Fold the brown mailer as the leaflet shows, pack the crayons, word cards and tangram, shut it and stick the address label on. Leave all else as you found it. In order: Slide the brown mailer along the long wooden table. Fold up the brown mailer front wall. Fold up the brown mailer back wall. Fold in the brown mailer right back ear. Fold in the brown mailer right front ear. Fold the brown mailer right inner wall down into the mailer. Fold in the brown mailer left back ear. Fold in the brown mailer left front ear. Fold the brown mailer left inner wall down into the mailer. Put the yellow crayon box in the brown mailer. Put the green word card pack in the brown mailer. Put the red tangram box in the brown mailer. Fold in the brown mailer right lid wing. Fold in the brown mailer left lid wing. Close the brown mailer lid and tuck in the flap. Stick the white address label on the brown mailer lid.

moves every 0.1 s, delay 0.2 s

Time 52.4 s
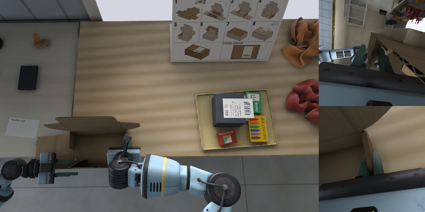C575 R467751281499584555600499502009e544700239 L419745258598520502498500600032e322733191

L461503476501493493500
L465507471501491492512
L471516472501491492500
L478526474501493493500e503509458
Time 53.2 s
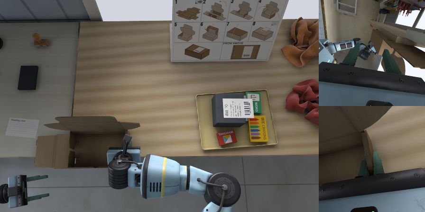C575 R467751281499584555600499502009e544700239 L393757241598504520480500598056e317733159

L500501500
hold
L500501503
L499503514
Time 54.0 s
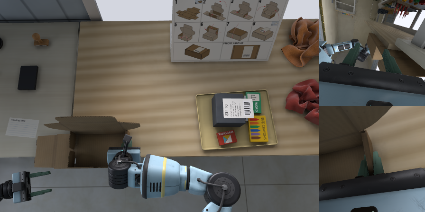C575 R467751281499584555600499502009e544700239 L391762250598503519481500598056e320738167

L501460511510501507500
L506459506517502511500
L510466507523504514500
L511475509523508517500
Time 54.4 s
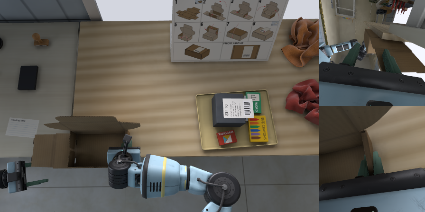C575 R467751281499584555600500502009e544700239 L392749256598511518484484597056e317733172

L511481510520511519491
L510485511517512520500
L511488512517511521500
L514490514518507520500
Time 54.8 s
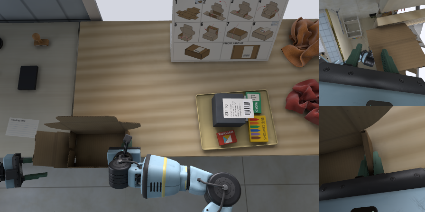C575 R467751281499584555600500501009e544700239 L397740260594533511507453588047e314727183

L518491516519503518500
L523492519521499518500
L526493521523496517500
L524495520525497516500
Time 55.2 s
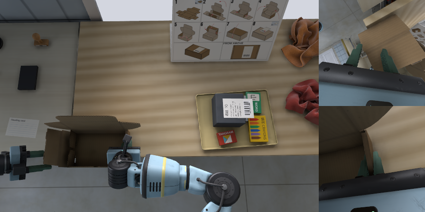C575 R467751281500584555600499501009e544700239 L404736266581555519528435571047e317723194

L519497518524499516506
L515499515524502516500
L511501513524504516500
L509502512525503517500
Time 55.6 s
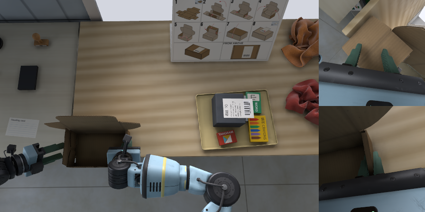C575 R467751281500584555600499501009e544700239 L413734274567562542544422545053e322724203

L509503511524501517500
L509506510522499519500
L508508509519498520500
L506511508510503522500
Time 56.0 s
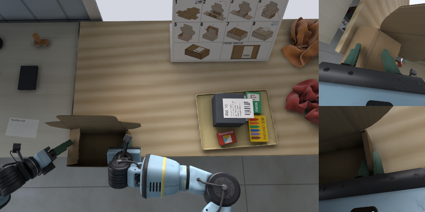C575 R468751281501584555600499501009e544700239 L417735278552559562565426517053e326728206

L505516507499508524500
L504520505493510526500e518485531
L503522502493510528492e520485531
L501520501494508531500e526487531
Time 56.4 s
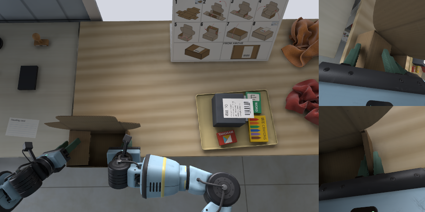C575 R467751281500584555600499501009e544700239 L420741281535570562587451506053e334726216

L500518499495504531500e532490530
L498512500497501525500e527492523
L496508500498500517490e517494514
L491503500499500509500
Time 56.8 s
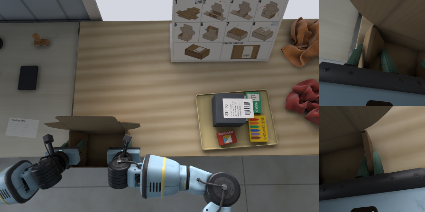C575 R467751281500584555600499502009e544700239 L420748282506583555600492501045e345721228

L489499500500500503490
L491498500500499501464
hold
hold
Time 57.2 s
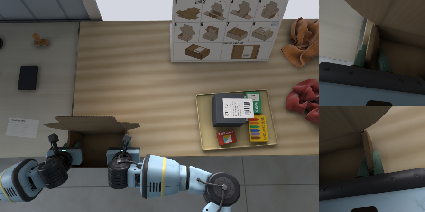C575 R467751281499584555600500502009e544700239 L417748281500584554600499501019e345720229

L500500501
hold
hold
L499505500500499501508
L499511500
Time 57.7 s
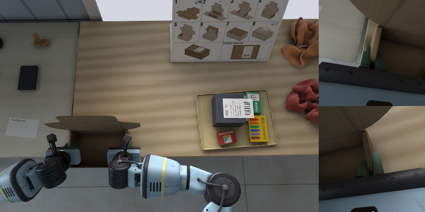C575 R467751281500584555600499502009e544700239 L416748281500584554600500500009e345720229

L499516500
L499521500500499501508
L499524500
L498522500
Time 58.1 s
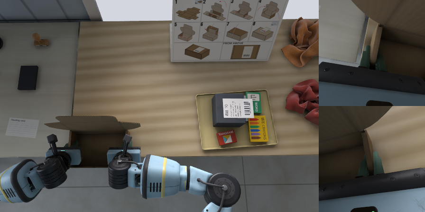C575 R467751281500584555600499502009e544700239 L416751282500584555600500500010e345721228

L498521500
L498520501501499501510
L498519501502499501503
L498518502503499501497
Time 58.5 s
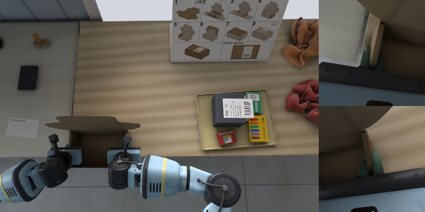C575 R468751281500583555600499501009e544700239 L416752281500585552600499500020e345722228

hold
R499501501
L498518503504499501497
L498516503
L498511503
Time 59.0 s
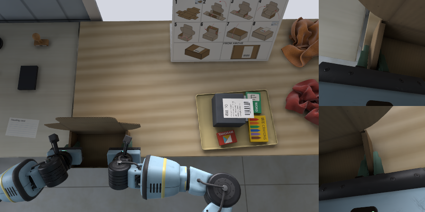C575 R468751281500583556600499501009e544700239 L416752281500586552600499500017e345722228

L499503503
L499496503
L500491502
L500492501e499494502
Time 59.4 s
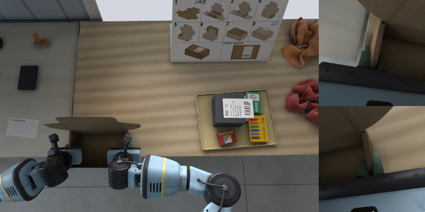C575 R467751281500584555600499502009e544700239 L416752281499585552600500501014e345722228

hold
hold
L500501500500500500500
hold
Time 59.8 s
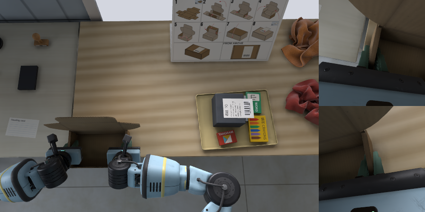C575 R467751281499584555600499502009e544700239 L416749282499584554600500501014e345720228

B500497500
B501491500
B502485500
B503479501
B503475501
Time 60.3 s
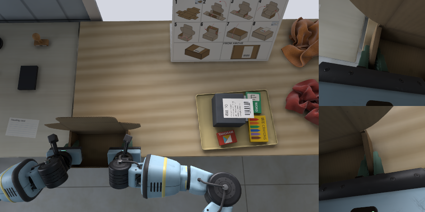C575 R469751281500584555600499502009e547700239 L418750282499584554600500501014e348720229

B503471501
B504468500
L500500500 B504465501
B504464501
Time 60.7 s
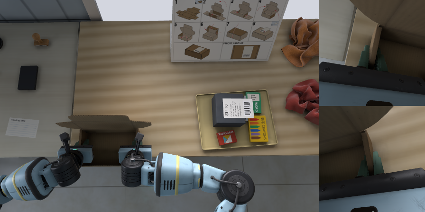C575 R480751283499584555600499502009e559700241 L429750283499584554600500501014e360720230

B504465501
B504467500
B504469500
B504472501
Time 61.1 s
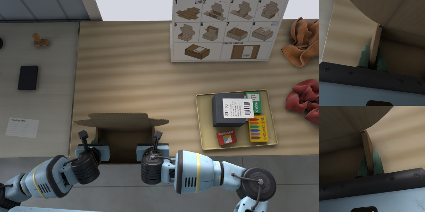C575 R496751285499584555600499502009e574700243 L445749285499584554600500502014e375720232

B503477501
B502482500
B501488500
B501494500
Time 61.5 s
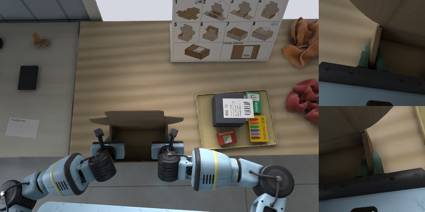C575 R507751287499584555600499503009e585700245 L456750287499584554600500502014e386720233

hold
hold
hold
hold
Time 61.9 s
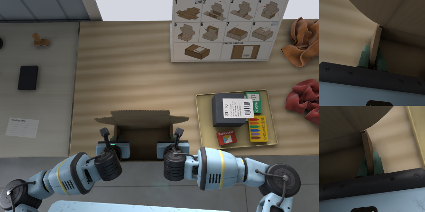C575 R509751287499584555600499502009e586700245 L458750287499584554600500502014e387720233

R500500500500500500516
hold
hold
hold
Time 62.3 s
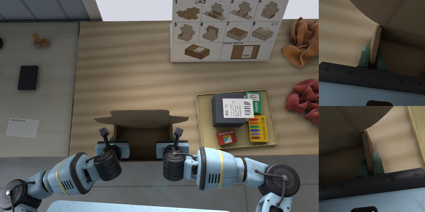C575 R509751287499584555600499502023e586700245 L458750287499584554600500502014e387720233

L500500500500500500497
R500493496
R499483489 L500500500500500500497
R501470481
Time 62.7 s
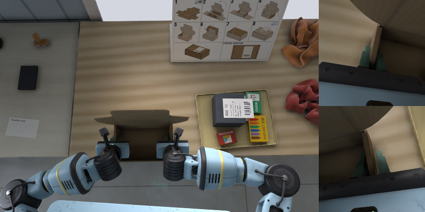C575 R509750286499584555600499502025e586699245 L458750287499584554600500502011e387720233

R505460473499500500518e508479500
R517462473492500500500
R532471479483501500533 L500500500500500500497
R544483489475501500500 L497500505
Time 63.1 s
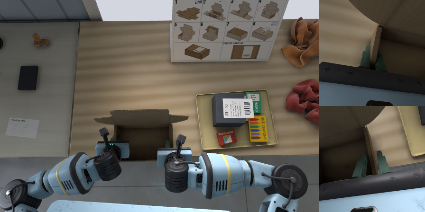C575 R513735276499586551600499503040e590692244 L458750287499584554600500502010e387720233

R551492496470501500513 L493500513
R555496502476501501500 L490500518
R556498506488500501508e535495471 L489500519
R558500508 L489500519
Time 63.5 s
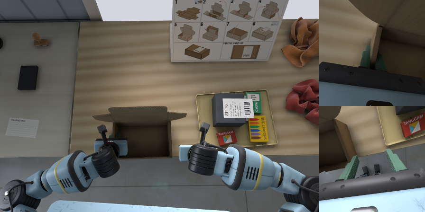C575 R533730274500599517600500501068e605688236 L455749291499584554600500502009e386720233

R560500510500500499506 L489500518
R563501513 L491501514500499501500
R563501515500501500504
R565500517e518496474
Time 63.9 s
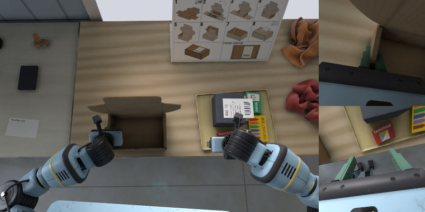C575 R559730279500599514600500502082e618687221 L451749299499584554600500502009e385718233

R569500519500500499500e514495478
R561500519e509497485
R550500517
R531500511
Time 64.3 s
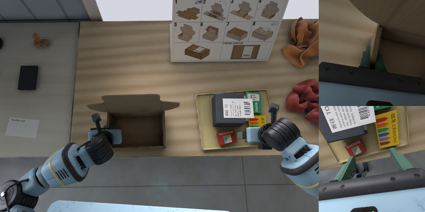C575 R587730287499599514600500501086e625686212 L451749299499584554600500502009e385718233

R512500505
hold
R499500501
hold
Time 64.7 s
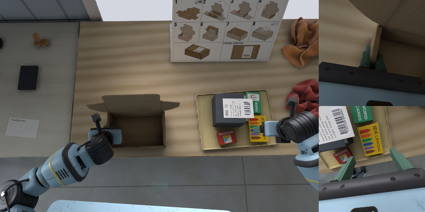C575 R596730290500599514600500501086e625686211 L451749299499584554600500502009e385718233

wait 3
R499500500
hold
hold
R500502501
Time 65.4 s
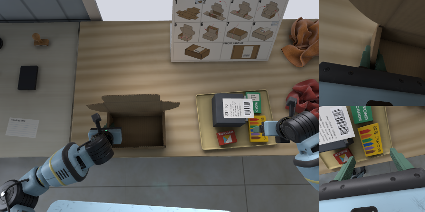C575 R595730290500599514600500501086e625686211 L451749299499584554600500502009e385718233

R500509502
R500518504
R501528506
R501535507
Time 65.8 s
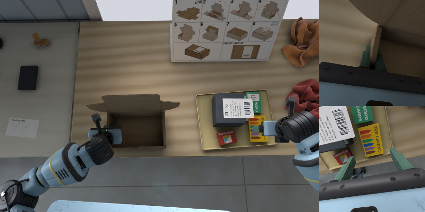C575 R595733290500599514600500501086e625687212 L451749299499584554600500502009e385718233

R501538506
R500536505
R500529504
R500521503501499500497
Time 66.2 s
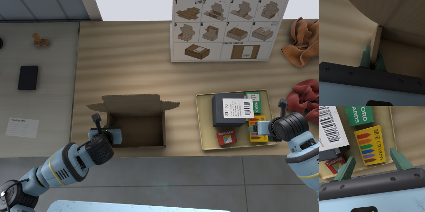C575 R595748293500599513600500501086e623692214 L451749299499584554600500502009e385718233

R501511502e499499502
R500504501500500500497e499498502
hold
R500501500500500500497
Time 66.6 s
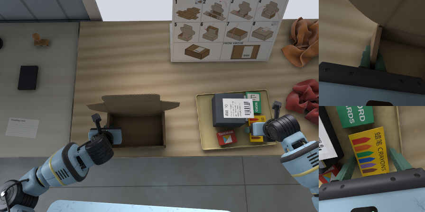C575 R595756294500599514600500502080e623693214 L451749299499584554600500502009e385718233

hold
R500500500500500500497
hold
R500500500500500500497
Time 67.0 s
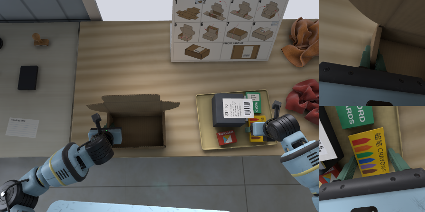C575 R595756294500599514600500502074e622694214 L451749299499584554600500502009e385718233

hold
R500500500500500500497
hold
R500500500500500500497
hold
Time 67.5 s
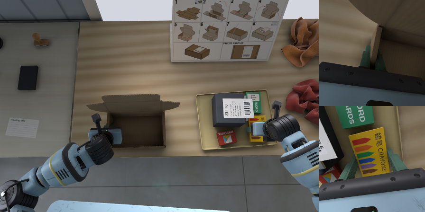C575 R595756294500599514600500502070e622694214 L451749299499584554600500502009e385718233

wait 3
R501485499
R503468497
R512452491
R521446485
R520454484
